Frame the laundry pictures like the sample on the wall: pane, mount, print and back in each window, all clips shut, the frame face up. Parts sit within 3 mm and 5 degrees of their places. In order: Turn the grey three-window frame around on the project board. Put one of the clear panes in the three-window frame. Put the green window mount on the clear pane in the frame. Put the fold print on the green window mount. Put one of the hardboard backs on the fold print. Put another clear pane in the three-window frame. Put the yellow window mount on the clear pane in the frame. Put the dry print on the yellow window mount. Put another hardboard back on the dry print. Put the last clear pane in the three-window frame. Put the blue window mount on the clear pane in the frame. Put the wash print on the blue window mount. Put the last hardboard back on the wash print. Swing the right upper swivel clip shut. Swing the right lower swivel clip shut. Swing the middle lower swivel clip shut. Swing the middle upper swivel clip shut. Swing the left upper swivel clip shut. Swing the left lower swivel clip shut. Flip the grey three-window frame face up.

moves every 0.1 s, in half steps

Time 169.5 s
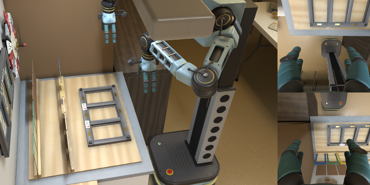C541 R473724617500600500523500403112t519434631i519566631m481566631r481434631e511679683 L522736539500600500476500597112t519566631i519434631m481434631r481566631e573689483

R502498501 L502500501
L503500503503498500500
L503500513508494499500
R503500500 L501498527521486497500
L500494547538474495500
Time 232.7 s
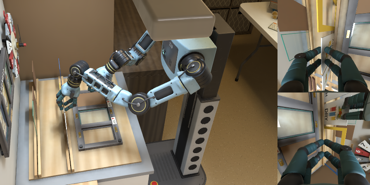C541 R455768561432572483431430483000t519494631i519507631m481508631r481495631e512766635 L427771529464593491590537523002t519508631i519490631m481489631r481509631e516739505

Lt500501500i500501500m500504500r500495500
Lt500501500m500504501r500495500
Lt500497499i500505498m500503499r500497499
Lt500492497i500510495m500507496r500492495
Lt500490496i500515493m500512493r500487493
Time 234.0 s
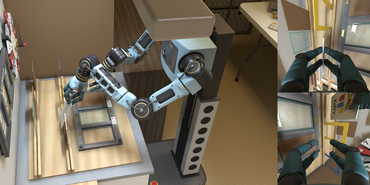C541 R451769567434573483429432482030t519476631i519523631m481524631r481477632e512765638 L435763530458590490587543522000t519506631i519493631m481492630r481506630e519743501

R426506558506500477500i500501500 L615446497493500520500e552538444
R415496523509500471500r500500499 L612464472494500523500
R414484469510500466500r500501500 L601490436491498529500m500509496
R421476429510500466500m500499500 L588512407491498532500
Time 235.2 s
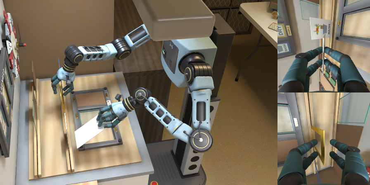C541 R418770555464593491410463477030t519477631i519523631m481524631r481477631e489741612 L474762495421558480556582515000t519506631i519493631m481492630r481506630e576746462

R500504503 L503500497499500502500t500491496r500489495
hold
hold
hold
hold
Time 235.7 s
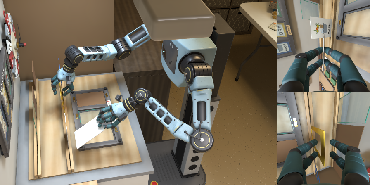C541 R418771555464593491410462477030t519477631i519523631m481524631r481477631e490742612 L474762495421557479555582514000t519506631i519493631m481492630r481506631e577745461

hold
R502498504 L502498504m500508497
hold
R502498504 L502498504
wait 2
R502500504t500506500i500495500m500495500r500505500
R502502504
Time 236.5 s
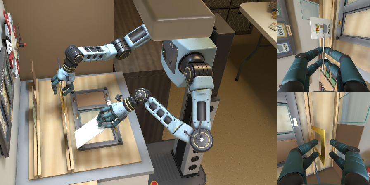C541 R418771555464593491410463477025t519480631i519521631m481522631r481479631e490742612 L474762495421557479555582514000t519506631i519493631m481492630r481506631e577745461

Rt500506500i500495500m500495500r500505500
Rt500506500i500495500m500495500r500505500
Rt500506500i500495500m500495500r500505500
Rt500506500i500495500m500495500r500505500
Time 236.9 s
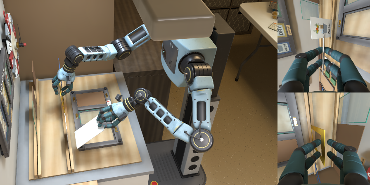C541 R418771555464593491410463477012t519487632i519515631m481516631r481484631e490742612 L474762495421557479555582514000t519506631i519493631m481492630r481506631e577745461

Rt500506500i500495500m500495500r500505500 Lt500490495i500513494
Rt500501500i500495500m500495500r500505500
Ri500495500m500495500r500505500
Rt500499499i500495500m500495500r500505500
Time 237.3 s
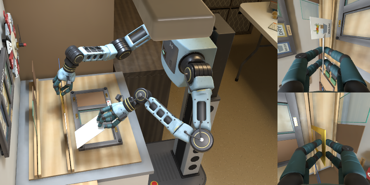C541 R418771556464593491410463477005t519488632i519510631m481510631r481489632e490742612 L474762495421557479555582514000t519506631i519493631m481492630r481506631e577745461

Ri500495500m500495500r500501500
R502498501i500495500m500495500r500500499
R512488505t500505498i500496498m500497498r500506497
R525476508t500508497i500492496m500493496r500512495
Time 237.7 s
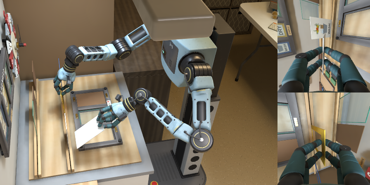C541 R418770556464593491410463477001t519489631i519506631m481507631r481489631e490742612 L474762495421557479556582514000t519506631i519493631m481492630r481506631e577745461

R544464513498500506500t500510496i500489493m500489493r500516493
R560460519496500515500t500508497m500488494r500514495
R583472525494500523500i500489494r500512495
R605488530493500530500e550574571
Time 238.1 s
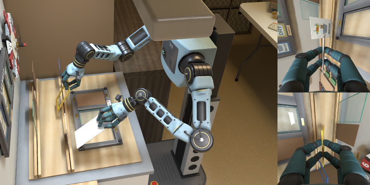C541 R429764558455589489414453478000t519491630i519505629m481505630r481491631e493749618 L474762495421557479555582514000t519506631i519493631m481492630r481506631e577745461

R621502533492500535500m500490495r500512494
R626510533490500536500i500491496
R624520520489500538500
R621530505489500538500
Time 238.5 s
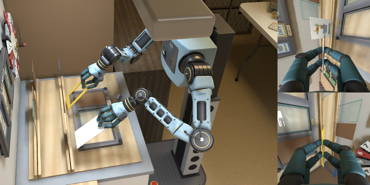C541 R449766563436575484427434481000t519491630i519505630m481505630r481491631e505762632 L474762495421557479555582514000t519506631i519493631m481492630r481506631e577745461

R615544484489500538500
R609554469489500538500
R601558460489498538500
R594556459489498535500e548520514
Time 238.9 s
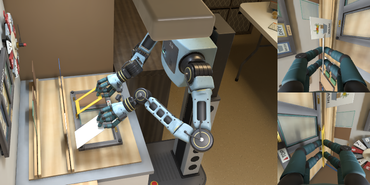C541 R465773558422560481442420485000t519491630i519505630m481505630r481491631e518768639 L474762495421557479555582514000t519506631i519493631m481492630r481506631e577745461

R577546468491498529500
R558534478493498520500
R533518489495498512500 L500498503
hold
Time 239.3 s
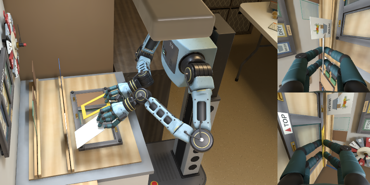C541 R476780553415547478455412488000t519491630i519505630m481505630r481491631e523770640 L474762495421557479555582514000t519506631i519493631m481492630r481506631e577746461

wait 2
Rm500491496r500513494
hold
R499500502
hold
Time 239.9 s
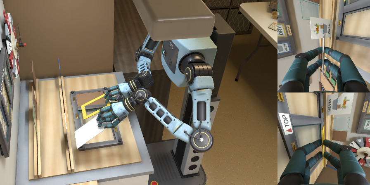C541 R476780552415547477455412488000t519491630i519505630m481505630r481491631e523770640 L474762495421557479555582514000t519506631i519493631m481492630r481506631e577746461

hold
hold
hold
R503514500504502501500
R506530499506502502500
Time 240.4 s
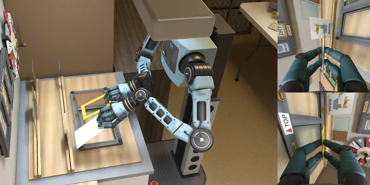C541 R476781552414547478455412487000t519491630i519505630m481505630r481491631e523770639 L474762495421557479555582514000t519506631i519493631m481492630r481506631e577746461

R506540499506502502500i500492497 Li500514494r500490496
R504540501
R501534498501500498500
R500528497501498496500
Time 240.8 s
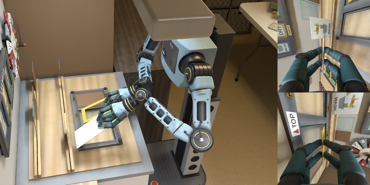C541 R476788552414547480455412486000t519491630i519505630m481505630r481491631e525771639 L474762495421557479555582514000t519506631i519493631m481492630r481506631e577746461

R498518496499498494500
R498510496498498493500
R494504498498498490500
R490502499497498487500
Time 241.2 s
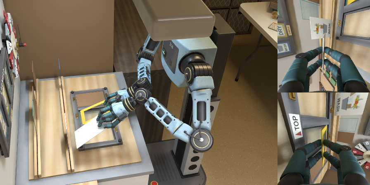C541 R475790551417551479451414486000t519491630i519505630m481505630r481491631e525771639 L474762495421557479555582514000t519506631i519493631m481492630r481506631e577746461

R486502501499498489500
R484504500501498490500
R490504499501500493500
hold
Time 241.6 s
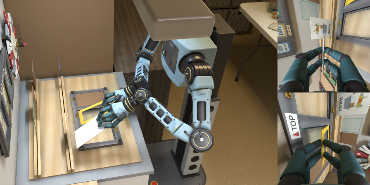C541 R473791551420555478446417486000t519491630i519505630m481505629r481491631e524771638 L474762495421557479555582514000t519506631i519493631m481492630r481506631e577746461

R499500502t500508497m500492497r500514493
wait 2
R500500503501500498500t500504498i500496498m500496498r500507497
R500500503501502496500t500499500i500499500m500500499r500499500
R500500503504502493500t500498500i500502500m500502500r500498500
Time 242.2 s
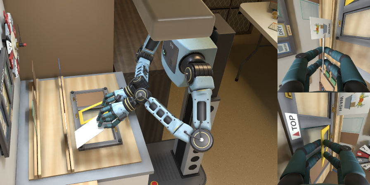C541 R473791551420557479445418486000t519490631i519505630m481505629r481490631e524771638 L474762495421557479555582514000t519506631i519493631m481492630r481506631e577746461

R499502502503500490500t500496500i500504500m500504500r500496500
R494502501507500480500t500490500i500514501m500513501r500490500e486496486
R490500499507500470500t500487500i500517500m500516501r500487499
R491502498511500462500t500491500i500513501r500491500
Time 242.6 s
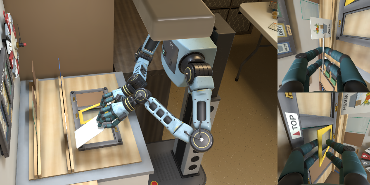C541 R472792551427565481437424483019t519481631i519516631m481516630r481482631e522770636 L474762495421557479555582514000t519506631i519493631m481492630r481506631e577746461

R493506499512500458500m500507501
R497508500512500458500
R503510503510500456500
R510510503509500461500m500501500
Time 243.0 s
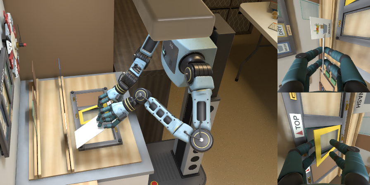C541 R472793550443581485422441479029t519477631i519522631m481522631r481477631e520769629 L474762495421557479555582514000t519506631i519493631m481492630r481506631e577746461

R515508504508500465500
R516504506
R518500507503500490500
R522490508
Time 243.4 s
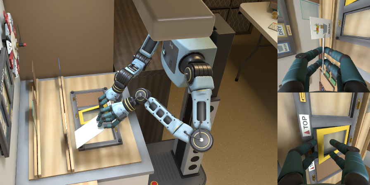C541 R474795551459590489412457477030t519477631i519523631m481523631r481477631e520769626 L474762495421557479555582514000t519506631i519493631m481492630r481506631e577746461

R519480511
R495468522500500503500
R463460535499500504500 L501500506
R432450550498500506500 L501506527499500502500
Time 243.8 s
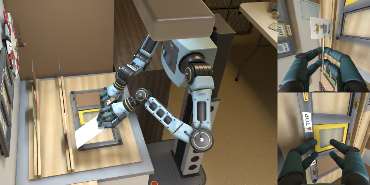C541 R476791553458590489413457477030t519477631i519523631m481523631r481477631e519769628 L474762495421557479555582514000t519506631i519493631m481492630r481506631e577746462

R414442559498500509500 L502514554499500504500e481534526
R405436567498502509500 L503526586
R401434568498502512500e451474537 L504532610499500507500
R401434568497502510500 L504538626499500507500
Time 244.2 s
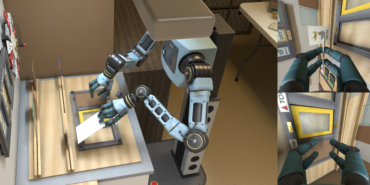C541 R459780564454588488415453478030t519477631i519523631m481523631r481477631e513766633 L474766507419555479554583514000t519506631i519493631m481492630r481506631e573754469

R401434568498500512500 L506538633498500509500i500515493m500508497r500490495
R403434570497500510500 L505540634498500509500
R404434568499500510500 L505540634498502509500
R406434565498500509500 L506538630498502509500e471542593
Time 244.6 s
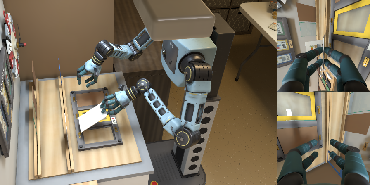C541 R442769576449585487418447479030t519477631i519523631m481523631r481477631e505761639 L475773530417551478549586513000t519506631i519493631m481492630r481506631e568766486

R410438561498502509500 L505534624498502509500e472532586
R426448551498502509500 L506528602e477522572
R445462538 L504522576499500504500
R471478522501500506500 L504512542
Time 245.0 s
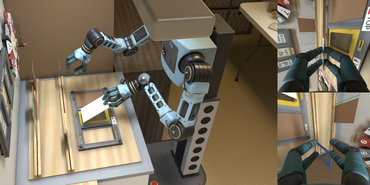C541 R428760586446583486420444480030t519477631i519523631m481523631r481477631e499756642 L475779548415547477546588512000t519506631i519493631m481492630r481506631e564771499

R488488508
hold
hold
hold
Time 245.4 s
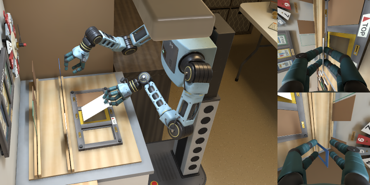C541 R426758587444582486421443480030t519477631i519523631m481523631r481477631e499755643 L476779551415547477545588512000t519506631i519493631m481492630r481506631e563771501

L503500500500502500500
hold
R504500498
R505498497
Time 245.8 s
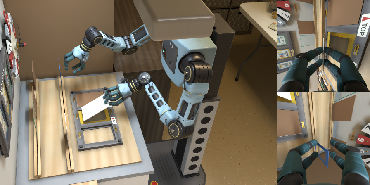C541 R426759587444582486421443480030t519477631i519523631m481523631r481477631e499755643 L476780551415547478546588511000t519506631i519493631m481492630r481506631e564771501

hold
hold
hold
hold
Re510512479
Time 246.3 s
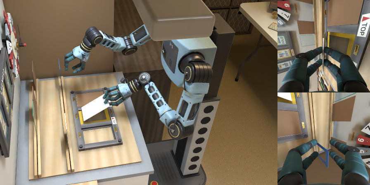C541 R426758587444582486421443480030t519477631i519523631m481523631r481477631e499755642 L476780551415547478546588511000t519506631i519493631m481492630r481506631e564771501

Re521524460
Re529532441
Re528528442
R503500500
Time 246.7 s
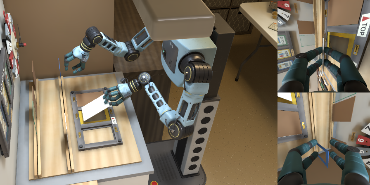C541 R426758587445582486421443480030t519477631i519523631m481523631r481477631e503760634 L476780551415547478546588512000t519506631i519493631m481492630r481506631e564771501

hold
L502498501
hold
hold
hold
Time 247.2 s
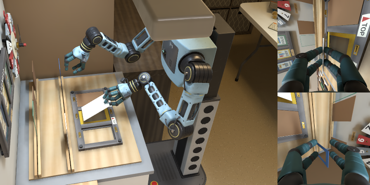C541 R426759587444582486421443480030t519477631i519523631m481523631r481477631e504760632 L476779551415547478546588511000t519506631i519493631m481492630r481506631e564771501

R490496515497500503500 L503514500500498500500
R473494535498500506500 L503528503497496500500
R454492561497500510500 L503538503
R440492578497500513500 L503538503
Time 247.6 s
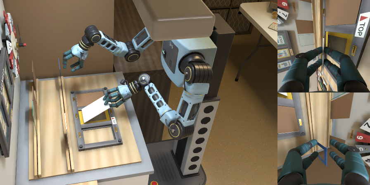C541 R422758591442580485422440480030t519477631i519523631m481523631r481477631e503760635 L476783551415547476545588511000t519506631i519493631m481492630r481506631e564772502

R428492583496500515500 L502532501500500497500
R419496578497500516500 L500524503503502497500
R407504558497500513500 L497516503504504495500
R399514533498500512500 L496508502505504494500
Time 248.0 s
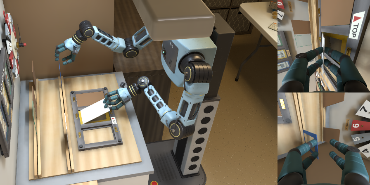C541 R409757605436575484427434481030t519477631i519523631m481523631r481477631e501758641 L476788552415548477547588512000t519506631i519493631m481492630r481506631e565772502

R394522505 L493506499506502492500
R395528485499500507500 L493506496508502491500
R397532474 L491508495508502491500
R399532471 L490508494505502491500
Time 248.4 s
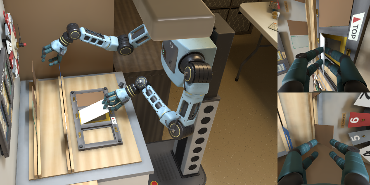C541 R390762605434573483429432482030t519477631i519523631m481523631r481477631e493751637 L474789551418553480551585514000t519506631i519493631m481492630r481506631e564772502

R407534471 L491506495504500493500
R418536473
R446538481500500503500
R473536488 L501500498
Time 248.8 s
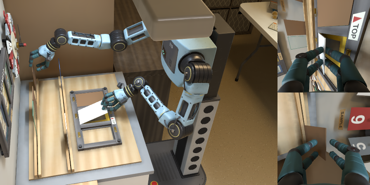C541 R375769601433573483430431482030t519477631i519523631m481523631r481477631e485740629 L473790551419556481554583515000t519506631i519493631m481492630r481506631e564772502

R494524495
R501512498
hold
hold
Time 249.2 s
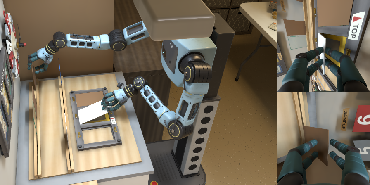C541 R373772600433572483430431482030t519477631i519523631m481523631r481477631e485739628 L473790551419556481554583515000t519506631i519493631m481492630r481506631e564772502

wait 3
L501500498
L501500496
hold
hold
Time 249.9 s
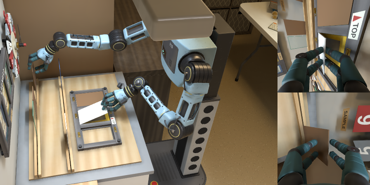C541 R374772600433572483430431482030t519477631i519523631m481523631r481477631e485739628 L473790551419556481554583515000t519507631i519493630m481492630r481506631e564772502

hold
R501500498t500505500i500495500m500495500r500506500 L500500497498500499500t500492496i500511495m500505498r500492496
L501500498497500495500t500497499i500504499m500502500r500497499
R504500498i500494500m500495500 L501502498498498493500t500501500i500499500m500499500r500501500
R504500498t500505500i500494500m500495500r500506500 L501502498501498490500t500503500i500497500m500497500r500503500
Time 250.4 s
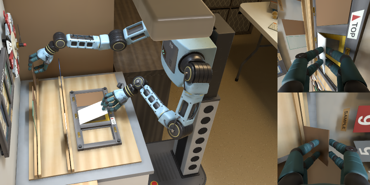C541 R374772600433572483430431482020t519481631i519517631m481518631r481483631e485739628 L473791551421558480556581515000t519508631i519492631m481491630r481508632e563772502

Ri500495500m500495500r500506500 L493502496504500480500t500505500i500495500m500494500r500504500e478496508
Rt500505500i500494500m500495500r500506500 L485500496507500470500t500516499i500484500m500483500r500516499e466496513
Rt500505500i500494500m500495500r500506500 L484502497511500462500t500514499i500486500m500488500r500514499e458494519
Rt500505500i500494500m500495500r500503500 L490506497512500458500t500509500i500490500m500492500
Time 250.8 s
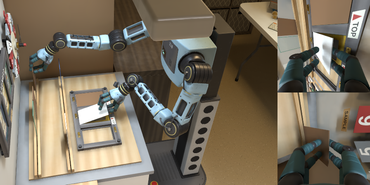C541 R374772600433572483430431482009t519487631i519512632m481513631r481488632e485739628 L471792550433572482569570518027t519522630i519479631m481479631r481521631e559771504

Rt500505500i500500499m500500499r500500499 L497508500513500456500r500504500
Rt500502499i500494497m500496498r500506497 L504510501513500456500
Rt500504497i500489495m500491496r500512495 L510512503512500461500
R503494500t500507496i500484493m500486494r500515494 L515512504510500466500
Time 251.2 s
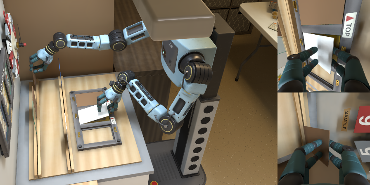C541 R374773600433572483430431482006t519489630i519511631m481512630r481489631e485739628 L472794550453587488584549522030t519524631i519477631m481478631r481523631e553770509

R504484501m500488495 L519510505505500478500
R507472501 L520502504
R513468503501500498500i500488495m500490496 L523492504
R525468505501500496500 L522480502
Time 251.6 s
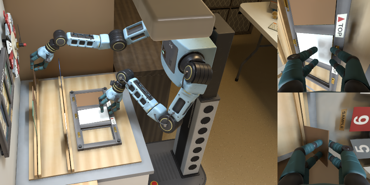C541 R375769601434573483429432482003t519490630i519509630m481510630r481489631e485739629 L475794551459591489588543523030t519523631i519477631m481478631r481523631e553770511

R546468510501500496500 L498468493499500504500
R567462517500500500500 L469458482498500509500
R573438519498500512500i500493497m500493497 L439446470497500513500
R568412518494500523500 L423436461496500517500
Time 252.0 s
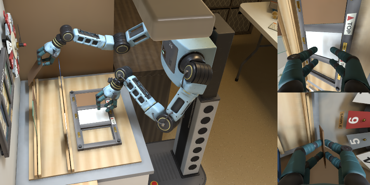C541 R384763603434573483429432482000t519491629i519506629m481508629r481493630e490747634 L471788549456589488586546522030t519523631i519477631m481478631r481523631e550769510

R559388513491500532500r500509496 L415430455495500519500
R560382509490500536500 L412426452493500520500
R572392498492500535500 L409426453493502520500
R591410488493500528500 L411426454496502520500
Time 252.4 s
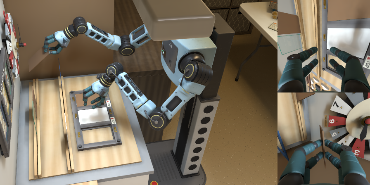C541 R395742604420556480446417486000t519491629i519506629m481508629r481493630e497754640 L453775540445582485580557520030t519523631i519477631m481478631r481523631e540765509

R608442473496500517500 L411426454496500520500e444462482
R622468464 L411428454495500522500
R627488457 L406432453495500522500
R629496454 L404442453496500520500
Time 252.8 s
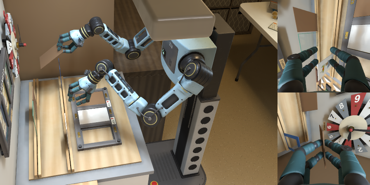C541 R413737599417551480450414487000t519491629i519506629m481508629r481493630e505761641 L439764534437576484574565519030t519523631i519477631m481478631r481523631e531758507

R629502454500498497500 L399460455496500517500
R629504454 L396482460494500516500
R628508453 L395504464496500515500
R621518452500500497500 L394520468498500512500
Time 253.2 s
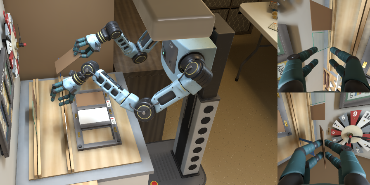C541 R437738590417552479450414487000t519491629i519506629m481508629r481493630e514766640 L418760526430569482567572517030t519523631i519477631m481478631r481523631e523750507

R599548447 L395530470499502510500
R573578441500500500500 L397534471498502509500
R554600438500500503500 L402538473498502509500
R547608435499498504500 L414540475498500509500
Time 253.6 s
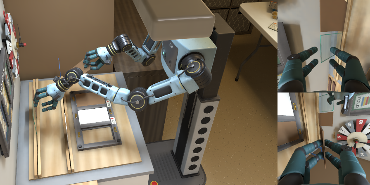C541 R449751580417551480450414487000t519491629i519506629m481508629r481493630e525771640 L399766522427566481564575516030t519523631i519477631m481478631r481523631e515740512

R552602431499498504500 L443540484
R561592424497498503500 L474538491
R571578418497498503500 L495528496
R577568414497498503500
